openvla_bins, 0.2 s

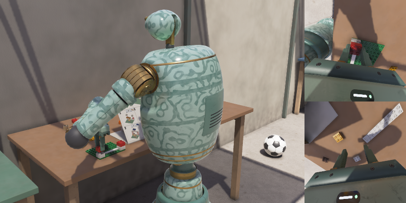R 146 -11 2134, 1 96 27, -33 -25 91, 51. L -254 221 1527, 1 96 27, -70 -19 69, 31. Base. Camera 692, -1 -96 -28

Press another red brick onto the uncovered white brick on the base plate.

128 128 128 128 128 128 117 128 132 129 128 126 127 50 128 128 128
